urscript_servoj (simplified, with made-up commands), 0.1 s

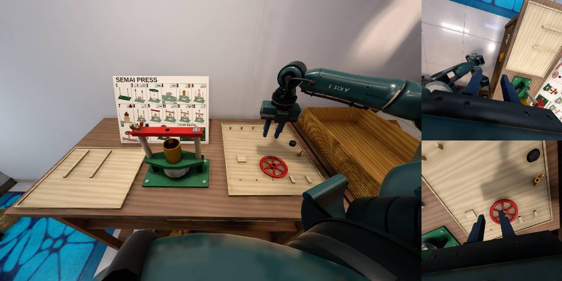R joints 118 80 -114 110 -85 92 64, 387 -405 132, -1 0 -100, -57 -82 1, 30. L joints 119 65 -81 119 -61 113 -53, 326 271 301, 0 0 -100, 91 -41 0, 42. Torso joints 291. Base. Head -24 42. Camera 106 -34 466, 68 -30 -67, -41 -91 0
right: servoj([2.0534, 1.4002, -1.9942, 1.9180, -1.4751, 1.6033, 1.1123])
right: rq_move(184)
left: servoj([2.0732, 1.1300, -1.4167, 2.0739, -1.0563, 1.9751, -0.9237])
left: rq_move(158)
set_torso([0.291])
set_base([0.000, 0.000, 0.0000])
set_head([-0.4173, 0.7324])

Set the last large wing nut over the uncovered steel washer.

right: servoj([2.0200, 1.5452, -1.9984, 1.9047, -1.5613, 1.5981, 1.2031])
set_base([0.000, 0.000, -0.0001])
